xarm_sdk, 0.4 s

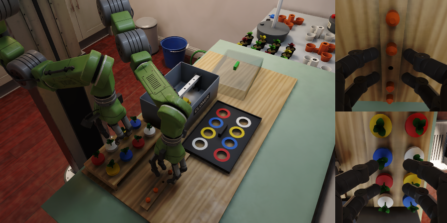R 412 -155 166, 0 0 -100, -100 0 0, 30, tips 18 -23 147, 18 23 147, -18 23 147, -18 -23 147. L 581 -122 45, 0 -20 -98, 100 0 0, 30, tips 18 23 146, 18 -23 146, -18 -23 147, -18 23 146. Base. Camera 857 -464 774, -43 56 -71, 82 58 -3
right.set_servo_cartesian([412.2, -155.0, 166.3, -180.0, 0.0, -90.1])
right.set_gripper_position(200)
right.move_thumb(18.3, -22.7, 146.5)
right.move_index(18.4, 23.0, 146.8)
right.move_middle(-18.4, 22.7, 146.8)
right.move_ring(-18.4, -22.8, 146.6)
left.set_servo_cartesian([581.4, -122.4, 44.8, -179.7, 11.8, 90.1])
left.set_gripper_position(201)
left.move_thumb(18.2, 22.5, 146.1)
left.move_index(18.4, -23.3, 146.5)
left.move_middle(-18.4, -22.6, 146.7)
left.move_ring(-18.4, 22.9, 146.2)
base.move(0.0, 0.0, 0.0)

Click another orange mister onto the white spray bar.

right.set_servo_cartesian([412.2, -154.8, 166.3, -180.0, 0.0, -90.1])
right.set_gripper_position(203)
right.move_thumb(18.3, -23.6, 146.5)
right.move_index(18.4, 22.9, 146.9)
right.move_middle(-18.4, 22.9, 146.9)
right.move_ring(-18.4, -22.5, 146.5)
left.set_servo_cartesian([581.8, -121.1, 39.4, -180.0, 11.9, 90.1])
left.set_gripper_position(203)
left.move_thumb(18.2, 22.7, 146.1)
left.move_index(18.4, -23.4, 146.4)
left.move_middle(-18.4, -22.9, 146.7)
left.move_ring(-18.4, 23.2, 146.3)
base.move(0.0, 0.1, 0.0)
